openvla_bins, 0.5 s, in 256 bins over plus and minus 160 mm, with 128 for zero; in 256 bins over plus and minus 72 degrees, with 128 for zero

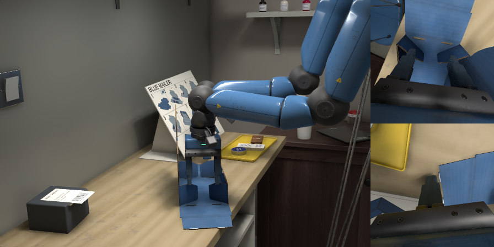R 75 110 1645, 2 97 25, 3 25 -97, 0. L 50 153 1301, 2 97 25, -100 3 -2, 65. Base. Camera 541, -3 -97 -25

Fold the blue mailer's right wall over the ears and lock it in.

128 142 130 128 128 128 4 128 128 129 128 127 128 180 128 128 128
